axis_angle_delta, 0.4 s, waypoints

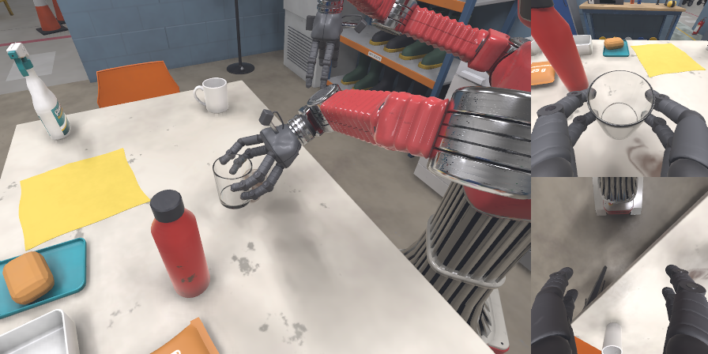R 544 2 196, -1 0 -100, 0 100 0, 126, tips 18 -74 147, 18 74 147, -18 74 147, -18 -74 147. L 630 382 111, 65 57 -50, 66 -75 1, 70, tips 19 44 146, 18 -42 147, -18 -40 146, -18 42 146. Camera 402 799 532, 27 -70 -67, -94 -35 -1

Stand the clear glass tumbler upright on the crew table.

right position: 0.0 0.0 0.0; ring: 0.0 0.0 0.0
left position: -12.6 5.9 -0.1; rotation: 0.00 0.01 1.00 26.3; gripper: 5.5; thumb: 0.0 -1.8 -0.2; index: 0.0 3.1 -0.7; middle: 0.0 3.0 -0.7; ring: 0.0 -3.3 -0.8
